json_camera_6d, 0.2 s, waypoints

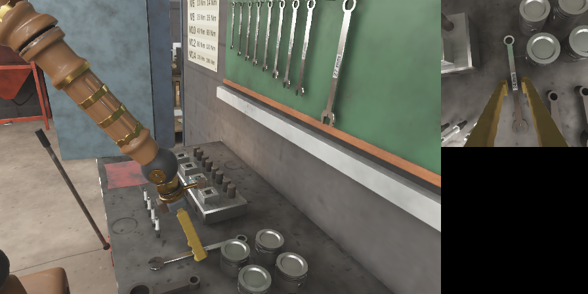R -75 310 912, 25 82 51, 40 39 -83, 42. Camera 689, 4 -91 -41
{"arm": {"position": [-0.075, 0.310, 0.912], "rotation": [0.882, -0.415, 0.225, 0.397, 0.395, -0.828], "gripper": 0.042}}

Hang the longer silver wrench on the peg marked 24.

{"arm": {"position": [-0.075, 0.314, 0.914], "rotation": [0.882, -0.415, 0.225, 0.397, 0.395, -0.829], "gripper": 0.042}}
